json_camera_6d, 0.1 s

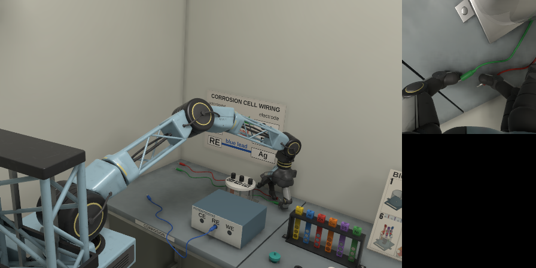R 329 295 1665, -7 92 40, -30 -40 87, 40, tips 0 -33 158, 30 125 157, 0 30 160, -30 125 157. Base. Camera 1597, 5 -95 -31
{"arm": {"position": [0.329, 0.295, 1.665], "rotation": [-0.951, 0.054, -0.305, -0.300, -0.399, 0.866], "gripper": 0.040, "thumb": [0.000, -0.033, 0.158], "index": [0.030, 0.125, 0.157], "middle": [0.000, 0.030, 0.160], "ring": [-0.030, 0.125, 0.157]}, "base": [0.000, 0.000, 0.000]}

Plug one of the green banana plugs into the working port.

{"arm": {"position": [0.329, 0.296, 1.666], "rotation": [-0.951, 0.052, -0.305, -0.300, -0.407, 0.863], "gripper": 0.031, "thumb": [0.000, -0.026, 0.159], "index": [0.030, 0.125, 0.157], "middle": [0.000, 0.025, 0.160], "ring": [-0.030, 0.125, 0.157]}, "base": [0.000, 0.000, 0.000]}
